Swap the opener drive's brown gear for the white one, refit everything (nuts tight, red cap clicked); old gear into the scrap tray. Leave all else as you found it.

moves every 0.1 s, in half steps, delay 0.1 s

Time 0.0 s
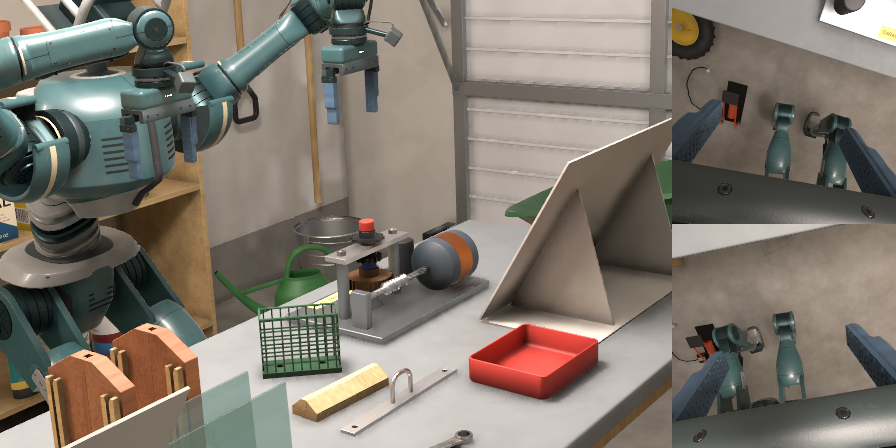C516 R429595673499600500441500419110e360552646 L504591742500600500440500420110e490548815

hold
R500494500 L500494500
R500480500e500482500 L500480500e500482500
R500464500e500464500 L500464500e500464500
R500452500e500454500 L500452500e500454500
R500450500e501454501 L500450500e499454499
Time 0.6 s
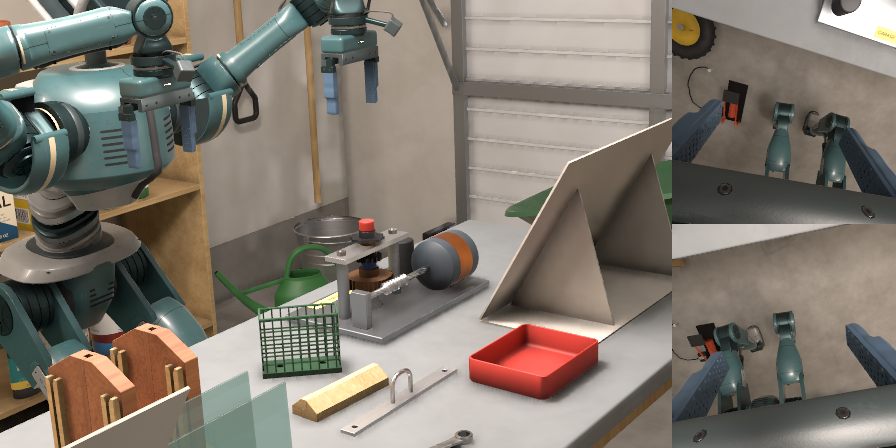C516 R429589673499600500441500419110e360548646 L504585742500600500440500420110e490544815

R500454500e501456501 L500454500e500456500
R500468500e499460499 L500468500e501460501
R500486500 L500486500e503478503
hold
hold
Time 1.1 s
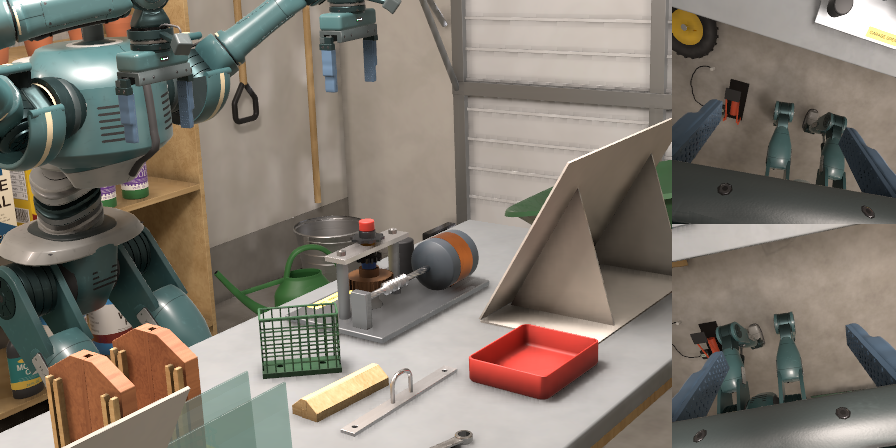C516 R429581673499600500441500419110e360537646 L504577742500600500440500420110e490534815

hold
hold
B501500500
B508500499
B522500497
B537500494
